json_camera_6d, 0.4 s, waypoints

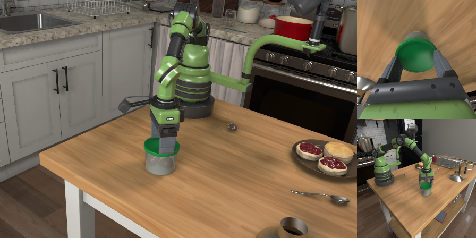R -42 56 941, -9 90 44, -29 -44 85, 74. Camera 547, 9 -90 -44
{"arm": {"position": [-0.042, 0.056, 0.941], "rotation": [-0.953, 0.053, -0.300, -0.291, -0.442, 0.848], "gripper": 0.074}}

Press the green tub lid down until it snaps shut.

{"arm": {"position": [-0.039, 0.032, 0.933], "rotation": [-0.948, 0.021, -0.318, -0.301, -0.391, 0.870], "gripper": 0.074}}
